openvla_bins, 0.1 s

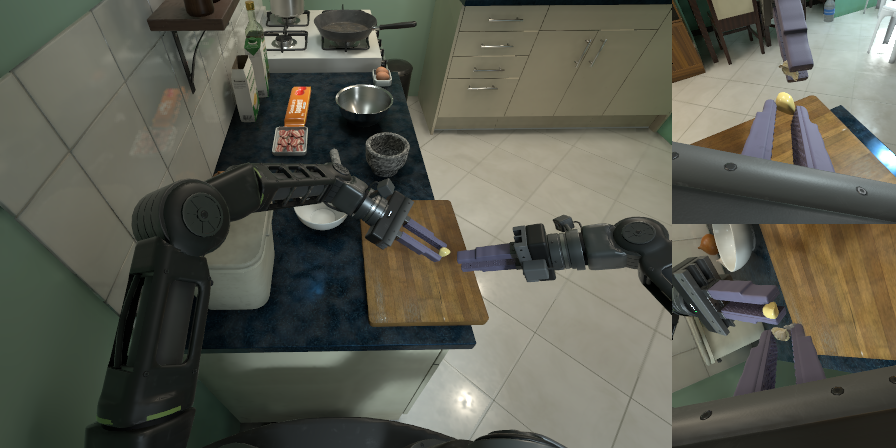R 258 74 679, -82 17 55, 52 63 57, 18. L 211 56 721, 84 54 7, -49 81 -32, 18. Camera 704, 0 -66 -76

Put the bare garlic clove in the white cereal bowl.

126 129 133 130 138 120 24 118 122 132 135 117 132 24
